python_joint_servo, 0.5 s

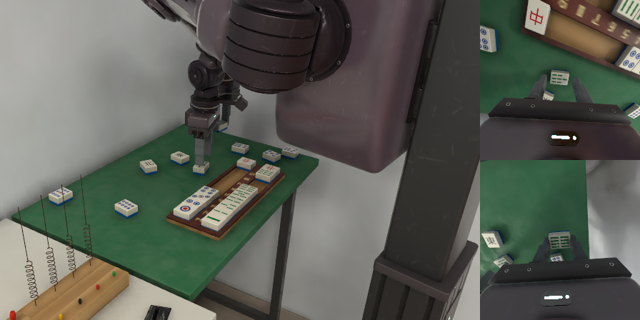R joints 90 40 -111 72 -69 6 -59, 563 -286 59, 0 0 -100, 6 -100 0, 39. L joints 97 -19 -129 64 -55 23 24, 473 -118 47, 0 0 -100, -43 90 0, 52. Torso joints 748. Base. Camera -237 686 568, 53 -72 -44, -78 -62 6
right.servo_j([1.575, 0.689, -1.945, 1.265, -1.211, 0.110, -1.031])
right.gripper.move(0.039)
left.servo_j([1.700, -0.334, -2.245, 1.120, -0.952, 0.401, 0.414])
left.gripper.move(0.052)
torso.move(0.748)
base.move(0.000, 0.000, 0.000)

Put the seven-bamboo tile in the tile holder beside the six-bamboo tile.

right.servo_j([1.576, 0.690, -1.945, 1.267, -1.212, 0.110, -1.031])
right.gripper.move(0.030)
left.servo_j([1.697, -0.343, -2.258, 1.102, -0.945, 0.410, 0.378])
torso.move(0.747)
